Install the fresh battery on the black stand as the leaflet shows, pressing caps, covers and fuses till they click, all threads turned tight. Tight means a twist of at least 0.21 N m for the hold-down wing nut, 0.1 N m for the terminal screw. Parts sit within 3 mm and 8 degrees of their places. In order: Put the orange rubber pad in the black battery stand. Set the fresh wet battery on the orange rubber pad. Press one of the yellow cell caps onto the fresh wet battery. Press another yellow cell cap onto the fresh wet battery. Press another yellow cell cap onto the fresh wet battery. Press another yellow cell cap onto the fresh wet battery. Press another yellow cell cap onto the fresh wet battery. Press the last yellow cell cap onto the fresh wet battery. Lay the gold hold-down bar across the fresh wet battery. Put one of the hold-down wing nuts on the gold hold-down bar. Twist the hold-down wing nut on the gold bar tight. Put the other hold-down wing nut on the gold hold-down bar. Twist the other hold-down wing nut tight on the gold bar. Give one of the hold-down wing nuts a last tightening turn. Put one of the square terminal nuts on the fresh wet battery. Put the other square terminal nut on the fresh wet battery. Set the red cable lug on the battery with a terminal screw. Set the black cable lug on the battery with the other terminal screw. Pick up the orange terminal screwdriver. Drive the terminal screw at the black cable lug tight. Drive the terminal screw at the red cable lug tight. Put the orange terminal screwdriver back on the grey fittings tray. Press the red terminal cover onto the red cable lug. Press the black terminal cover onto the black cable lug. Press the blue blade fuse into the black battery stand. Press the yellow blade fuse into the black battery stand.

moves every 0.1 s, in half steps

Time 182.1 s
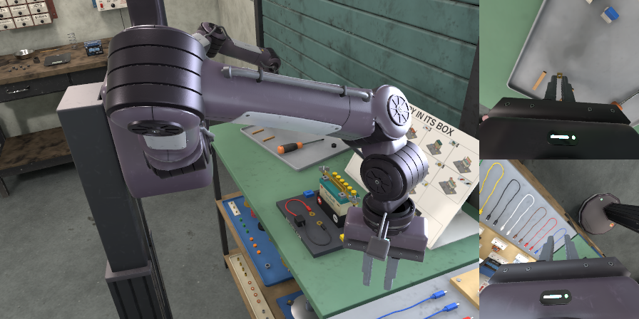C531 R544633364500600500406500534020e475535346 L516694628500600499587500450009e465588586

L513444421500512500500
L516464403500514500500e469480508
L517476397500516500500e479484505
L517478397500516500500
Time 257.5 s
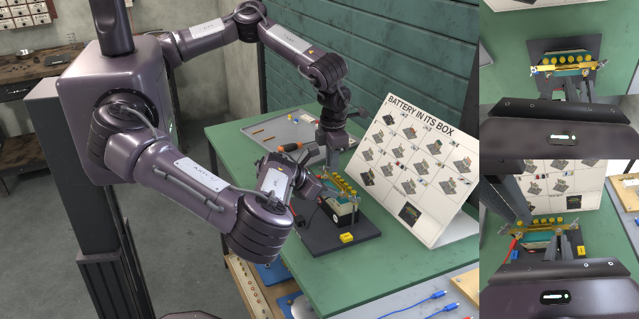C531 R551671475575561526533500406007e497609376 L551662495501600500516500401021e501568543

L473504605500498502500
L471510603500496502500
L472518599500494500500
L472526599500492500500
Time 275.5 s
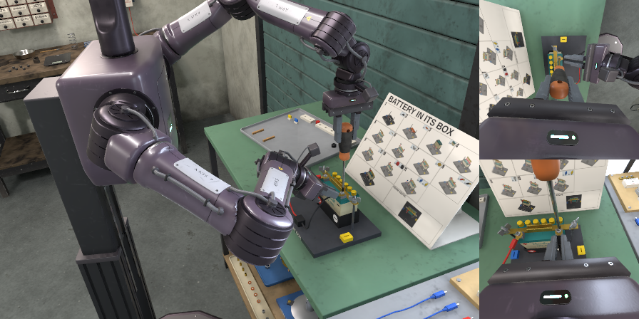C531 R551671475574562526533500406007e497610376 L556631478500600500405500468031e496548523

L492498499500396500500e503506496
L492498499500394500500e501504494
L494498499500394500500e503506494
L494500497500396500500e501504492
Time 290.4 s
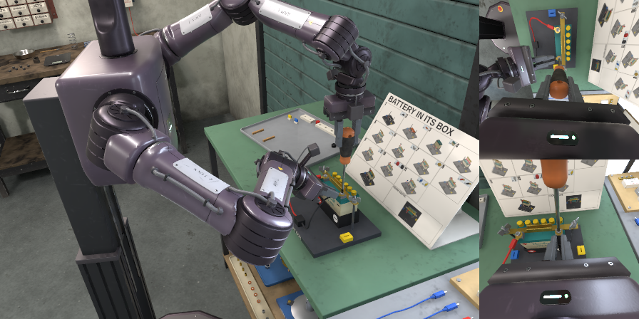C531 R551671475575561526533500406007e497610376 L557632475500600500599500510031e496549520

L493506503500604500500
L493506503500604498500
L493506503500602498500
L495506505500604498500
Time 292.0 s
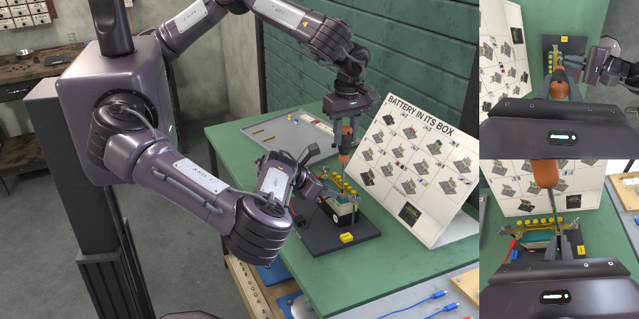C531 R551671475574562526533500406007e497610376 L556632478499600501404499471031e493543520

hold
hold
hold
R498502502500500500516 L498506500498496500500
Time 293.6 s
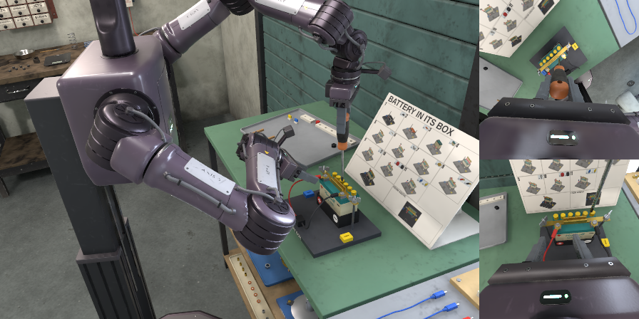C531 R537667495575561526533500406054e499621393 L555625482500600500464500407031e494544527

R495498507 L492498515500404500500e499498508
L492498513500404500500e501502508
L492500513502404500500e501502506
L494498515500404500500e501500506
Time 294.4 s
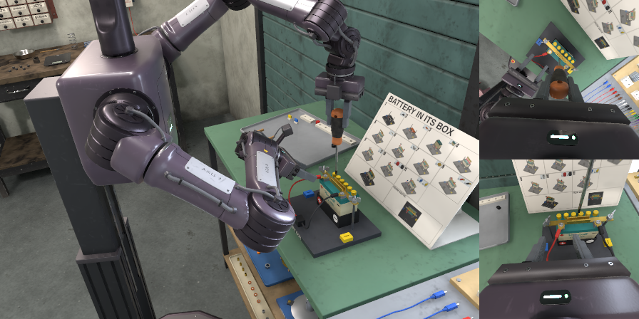C531 R537667496575561526533500406054e499621394 L554625488500600500584500446031e492543533

L492498513500404500500e499502506
L494498513500404500500e501502506
L492498515500404500500e501502506
L492498515500404500500e499500508
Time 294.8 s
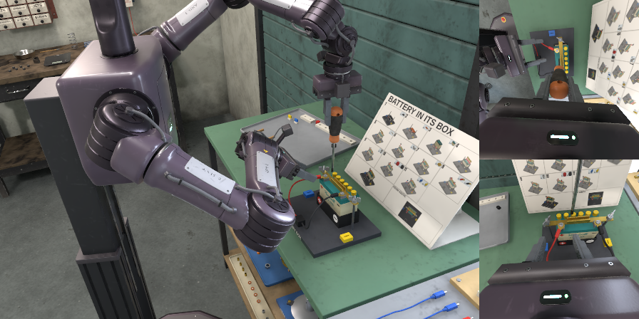C531 R537667496575561526533500406054e499621394 L552625492500600500597500525031e492542536

L492498515500404500500e501504508
L492498513500404500500e501504506
L492500513500404500500e501504508
L494498515500404500500e499500506
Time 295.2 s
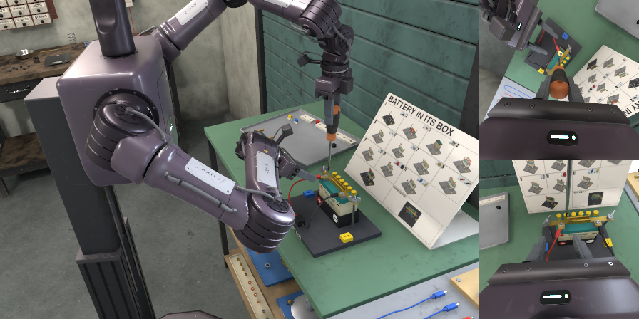C531 R537667496575561526533500406054e499621394 L552625494500600500563500578031e491542539

L492498515500404500500e503504508
L492500513500410500500e506514513
L494502511500418500500e505512509
L495506509500440500500e502504500
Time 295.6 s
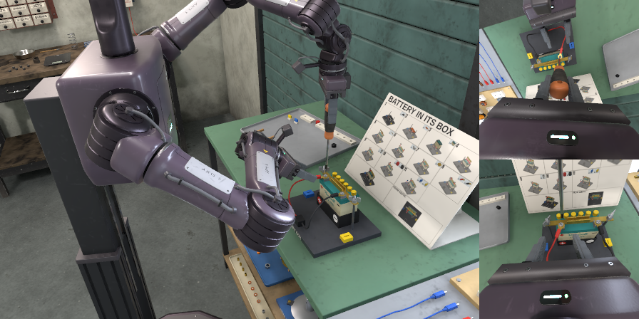C531 R537667496575561526533500406054e499621394 L551626498500600500491500600031e491543543

L495510505500464500500e502504500
L496506501500484500500
hold
hold
L496500499500500500500
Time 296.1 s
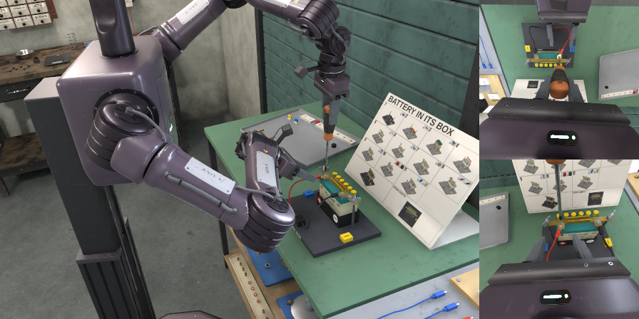C531 R537667496575561526533500406054e499621394 L551627498500600500475500597031e491544543

R500500500
R510508503
R519516507
R523518507500500502500 L498498500
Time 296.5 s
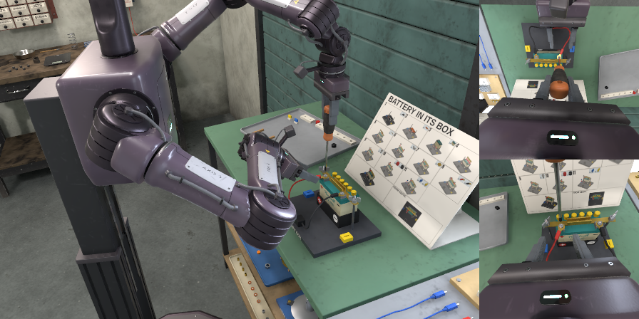C531 R540669497575561526533500406054e500620395 L550627498500600500475500597031e491544543

R522518505500500502460
R512510500500500500460
R503500494500500500460
R499496492
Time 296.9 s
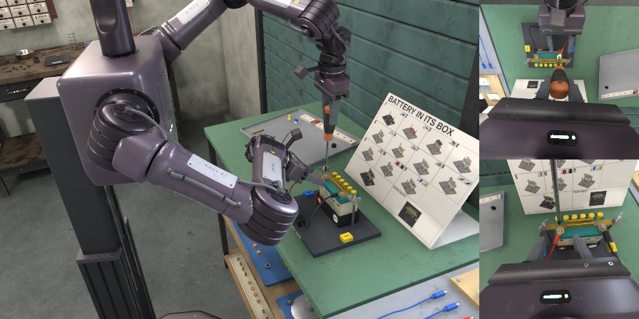C531 R543671497574562526533500406054e501619395 L551627499500600500475500597031e491544543

R499498492
R501498494500500498471
hold
hold
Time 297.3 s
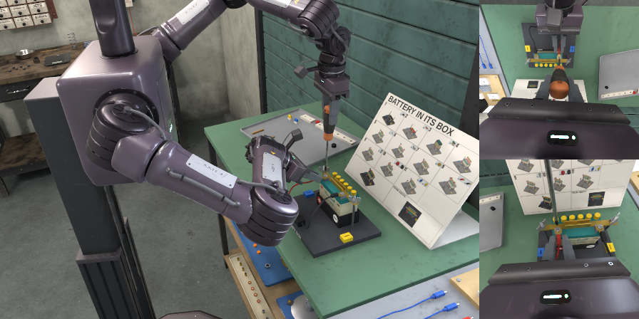C531 R543671496574562526533500406012e501618394 L551627498500600500475500597031e491544543

hold
hold
L496508497
L496518497
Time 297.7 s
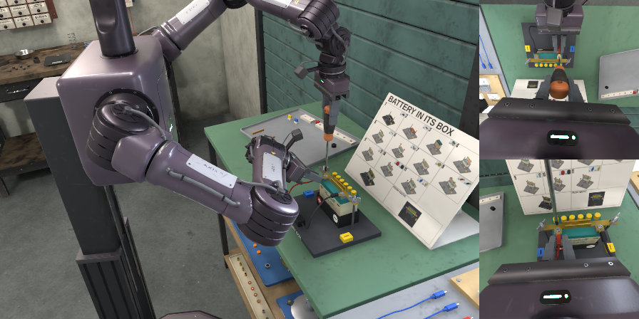C531 R543671496574562526533500406012e501618394 L551628498500600500475500597031e491544543

L496520499
L496514499
L496508499
L496506499500506500500
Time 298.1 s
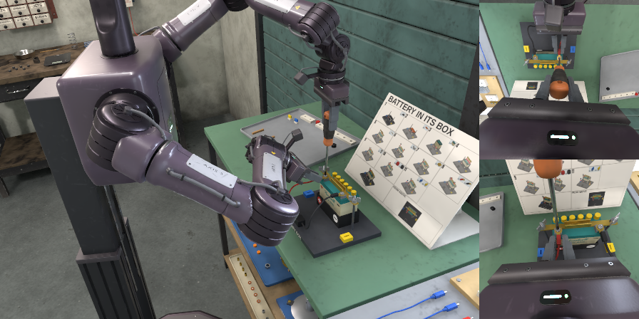C531 R543671496574562526533500406012e501618394 L550631498500600500475500597031e492546544

L496506497498544500500
L497506495500588500500e496486483
L497508493500606500500
L497506495500610500500
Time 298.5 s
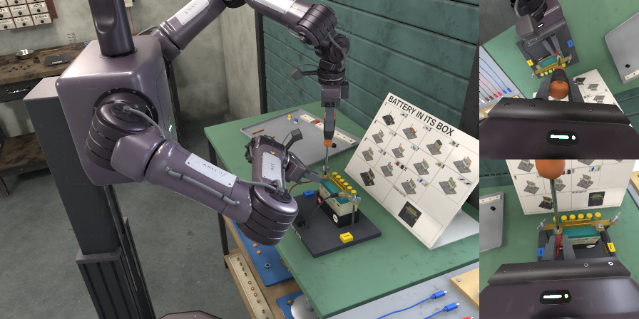C531 R543671496574562526533500406012e501618395 L550631498500600500527500596031e491543542

L495506495500612500500
L493508495500612500500e503502492
L492508497500610500500e505506497
L492508499500610500500e504506499
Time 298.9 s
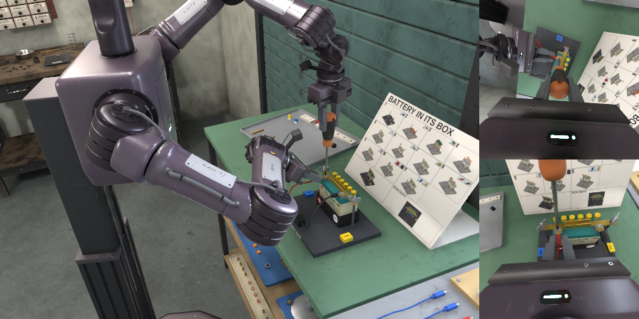C531 R543671496574562526533500406012e501618395 L549631497500600500589500545031e490541540

L492508501500610500500e504504501
L492506501500610500500e502504500
L493506503500610500500e502504500
L493506503500610500500e504504503
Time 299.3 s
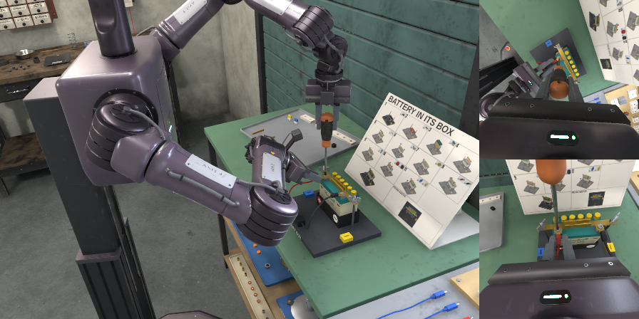C531 R543671496574562526533500406012e501618394 L548632497500600500594500465031e489540541

L493506505500610500500
R498500500 L495506505500612500500e502504502
L495506505500610500500e505510505
L497506506500610500500e503508505
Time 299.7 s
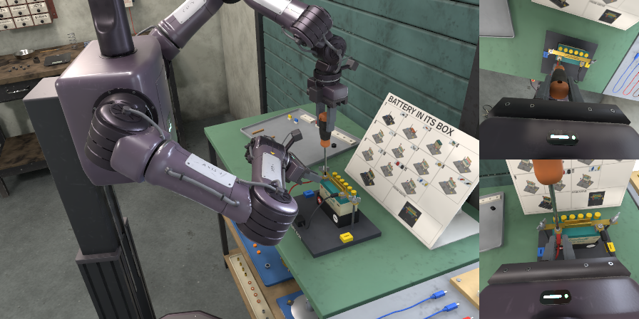C531 R543671496574562526533500406012e501618394 L548632498499600500537501407031e489540542

L497506506498610500500e504506503
L499506506498610498500e504506503
L499506504500612498500e504504501
L501506504500612500500e504506501
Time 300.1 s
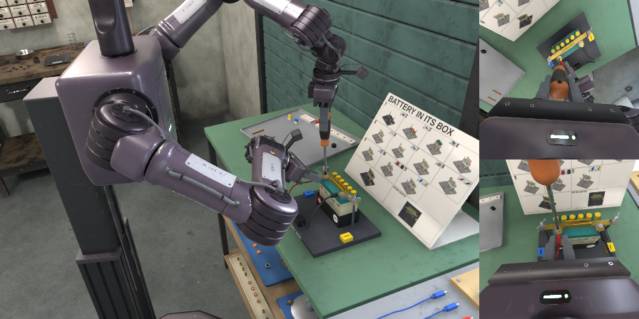C531 R543671496574562526533500406012e501618394 L548632499500600500457500410031e489540542

L502506502498610500500e506510503
L502506502498610500500e508512503
L502506500498610500500e506508499
L502506500498610500500e507508497
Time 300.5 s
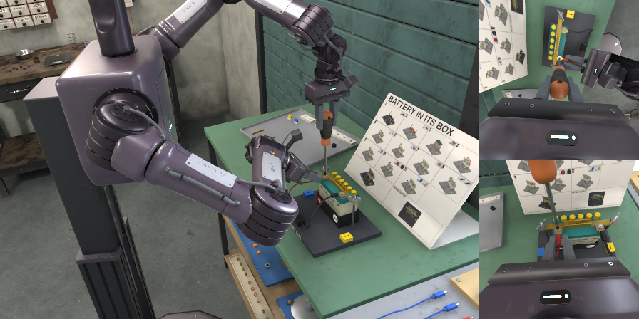C531 R543671496574562526533500406012e501618394 L549632500500600500404500470031e489540543

L502506498498612500500e507510497
L502506498498610500500e507506495
L503506496498610500500
L501506496500604500500
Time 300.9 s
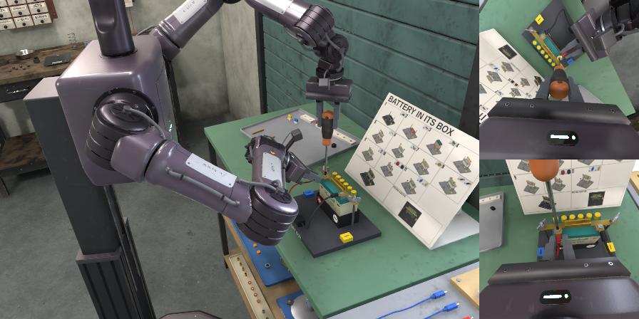C531 R543671496574562526533500406012e501618394 L550632500500600500414500550031e489540541

L499506496500566500500
hold
hold
hold
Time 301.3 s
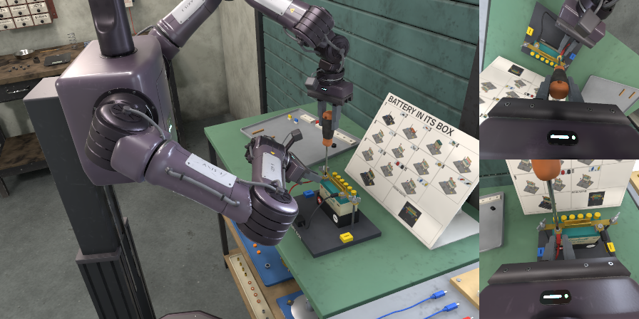C531 R543671496574562526533500406012e501618394 L550632499500600500432500573031e488538539

L498498500
L496492499498498500500
L496490499498482500500
L496492499500460500500
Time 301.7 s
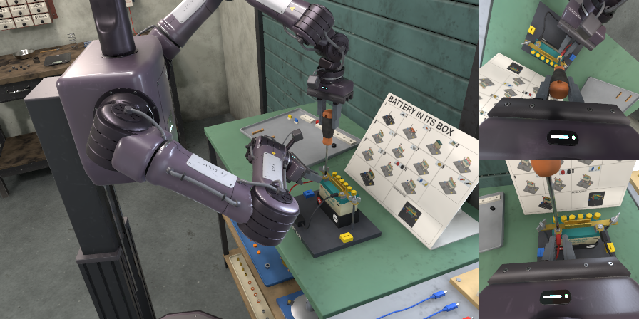C531 R543671496574562526533500406012e501618394 L550631499500600500428500569031e488538540

L494496501500430500500
L492498503500406500500
L493500503500396500500
L494498501500396500500
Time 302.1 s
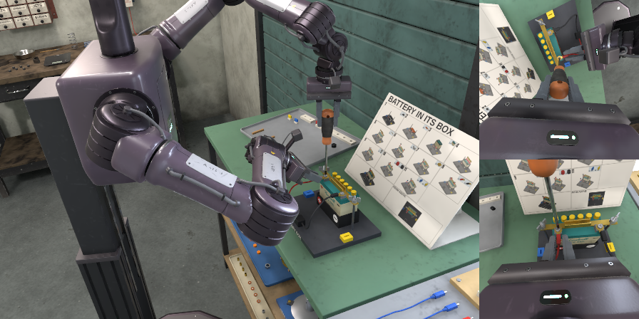C531 R543671496574562526533500406012e501618394 L549631500500600500400500502031e490542544

L492498499500396500500
L490498497500394500500e508514501
L492498497502394500500e505506495
L493498495502396500500e505504493
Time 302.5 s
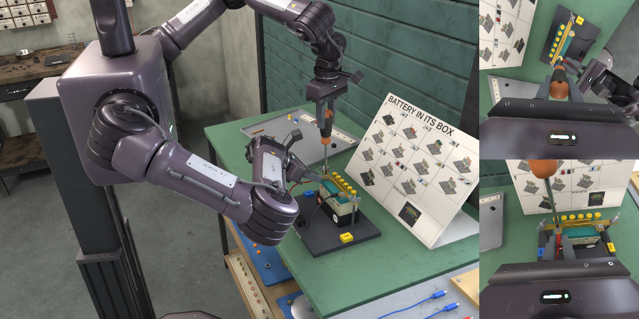C531 R543671496574562526533500406012e501618394 L548631499500600500429500430031e491545546

L493500495500396500500e505504495
L495500495500394500500e503500492
L497498495500394500500e503502492
L497498495500394500500e503502490
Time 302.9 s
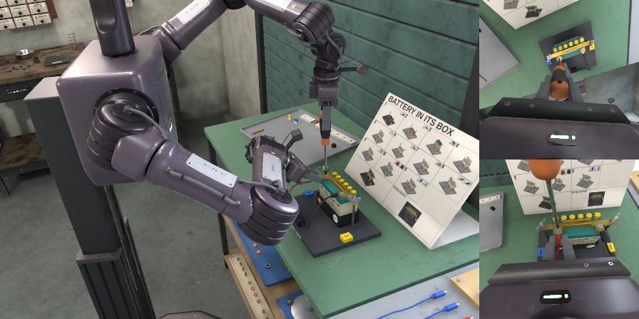C531 R543671496574562526533500406012e501618394 L548631498500600500501500400031e491545546

L497498495500394500500e505506493
L499496494500396500500e505504491
L499498494500394500500e506500489
L501498496502394500500e506502489
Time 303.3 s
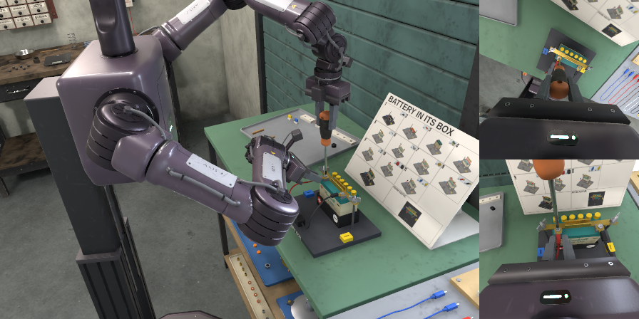C531 R543671496574562526533500406012e501618394 L548631497500600500572500431031e491545545

L500498498502394500500e504502488
L500500498500394500500e505508493
L502498498500394498500e505504493
L502498498500394500500e505504491
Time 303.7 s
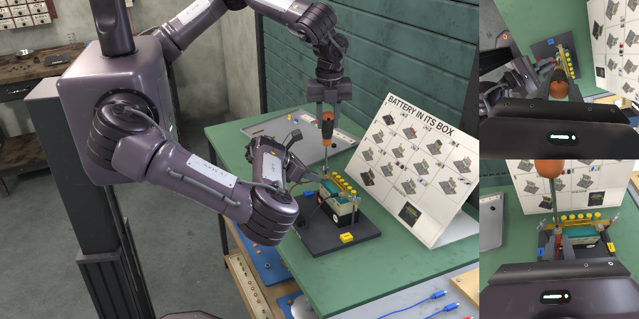C531 R543671496574562526533500406012e501618394 L549631497500600500600500504031e492545544

L502498498500396500500e505504491
L500500500500400500500e505504491
L500498502500424500500e501498490
L500498502500452500500
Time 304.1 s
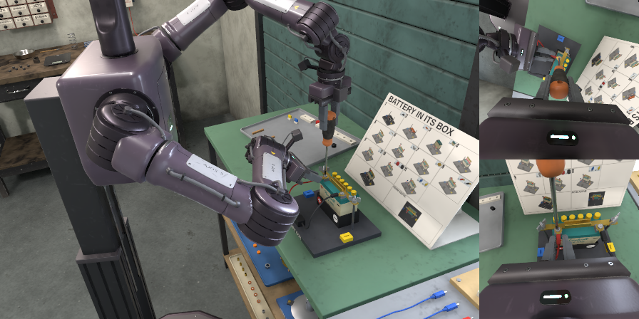C531 R543671496574562526533500406012e501618394 L550631497500600500580500560031e492545543

L498500500500476500500
L496504499
L498506500
L496508499500508500500
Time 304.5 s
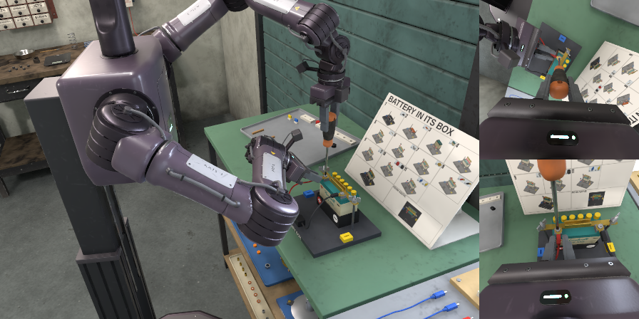C531 R543671496574562526533500406012e501618394 L550632497500600500574501567031e492546543

L494508499500544500500
L492506499500586500500
L492506499500604500500
L492506499500608500500
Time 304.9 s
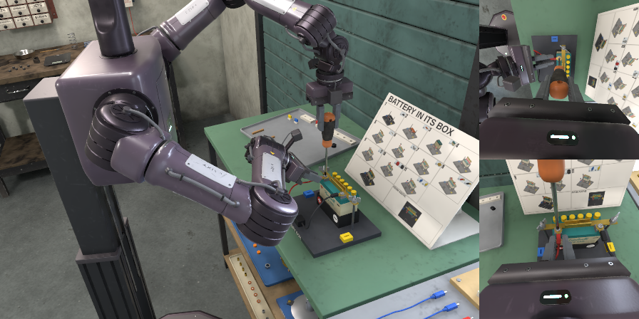C531 R543671496574562526533500406012e501618394 L549632497500600499599500513031e491543543

L492506501502610500500
L492506501502610500500e497490490
L493506503500608500500e500498498
L493506505500608500500e502502500
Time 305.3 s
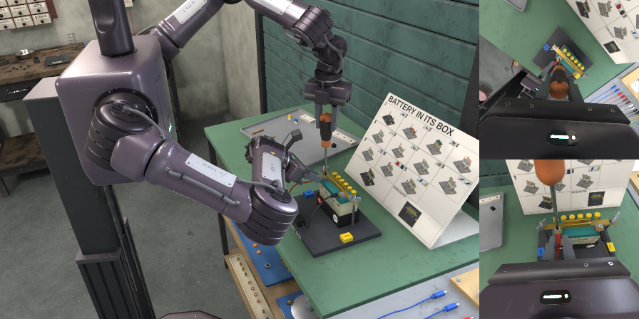C531 R543671496574562526533500406012e501618395 L548632497499600500577501437031e489540541

L495506505500610500500e502506502
L495506505500610498500e502506502
L497506506500610498500e502504502
L497506506500610498500e504504503
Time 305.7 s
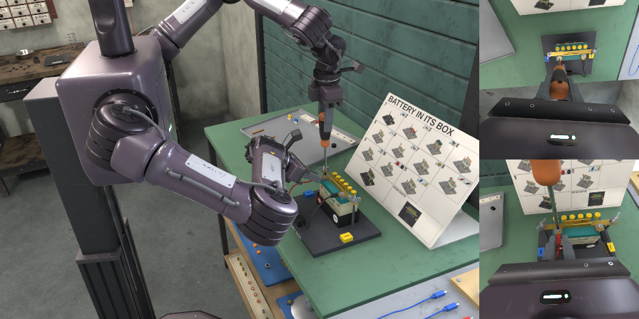C531 R543671496574562526533500406012e501618394 L548632498499600500507500400031e489540542

L499506506500608498500e504506503
L499506504500608498500e504506501
L501506504500608500500e504506501
L501506504500610500500e506506499
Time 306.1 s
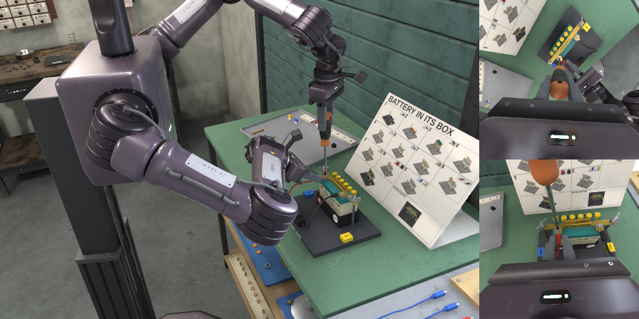C531 R543671496574562526533500406012e501618394 L548632499499600500433500426031e489540543

L502506502500610500500e504506499
L502506502498608498500e506508499
L502506500498608500500e505506497
L504506499500610500500e507508497
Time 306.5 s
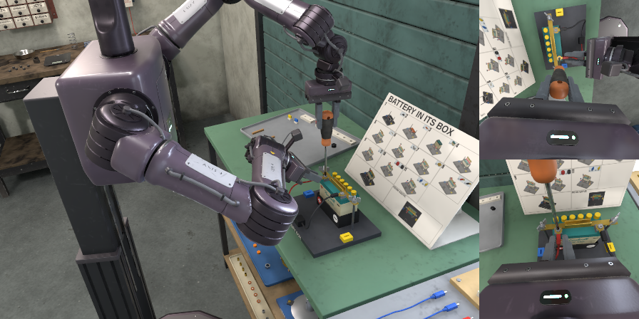C531 R543671496574562526533500406012e501618394 L549632500500600500400500498031e489540542

L502506498500610500500
L502506498498610500500
L501506496498610500500
L499506494500602498500
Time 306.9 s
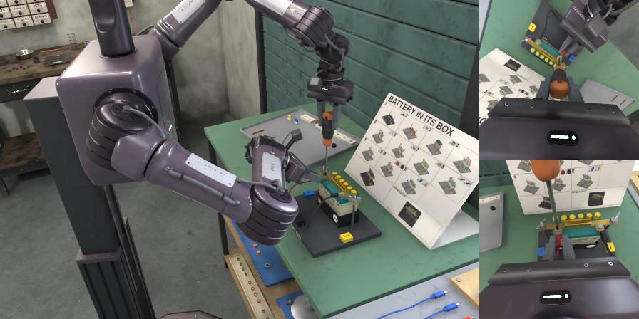C531 R543671496574562526533500406012e501618395 L550632499500600500429500571031e488538540

L499506496500564498500
L498506498500524500500
hold
hold
